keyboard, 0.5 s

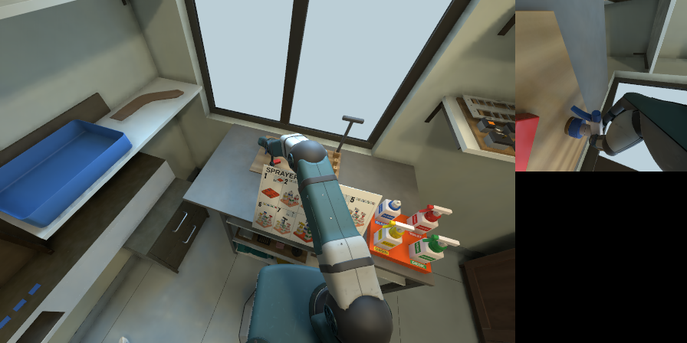R 70 757 786, 43 66 62, -83 0 56, 3, tips 15 35 124, 16 60 125, 6 46 63. Base. Camera 825, 0 79 61, 100 0 0

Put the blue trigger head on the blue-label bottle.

> z7 thumb 0 -8 1 index 0 5 1 middle 0 -1 4
